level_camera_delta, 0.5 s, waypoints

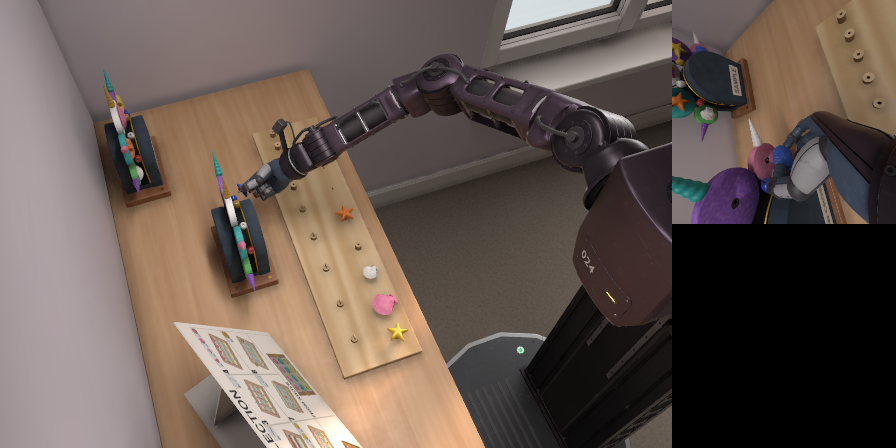R -195 1107 789, -82 19 -54, -18 80 56, 13, tips 14 21 90, 15 56 92, 5 37 56, -8 35 49, -18 34 45. Base. Camera 1215, 0 84 54, 100 0 0

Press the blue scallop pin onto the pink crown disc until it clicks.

R491501497497506502496t500502499i501496498m500500500r500499501l500500500 B500500500
